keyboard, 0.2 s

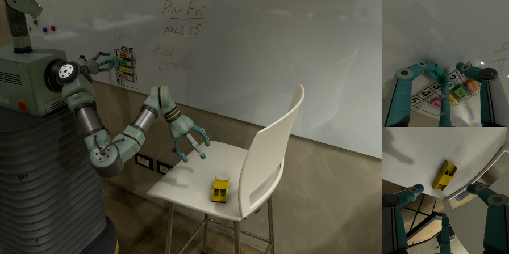R 26 660 1125, 55 82 -16, 81 -57 -14, 95, tips 0 -56 146, 48 28 146, -48 28 146. L -473 589 2052, 70 -16 70, -9 -99 -13, 50, tips 0 33 147, 29 -16 146, -28 -17 147. Base. Camera 1521, 0 44 90, 100 0 0

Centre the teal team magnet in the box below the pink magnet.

L> a4 f8 s6 k1 q1
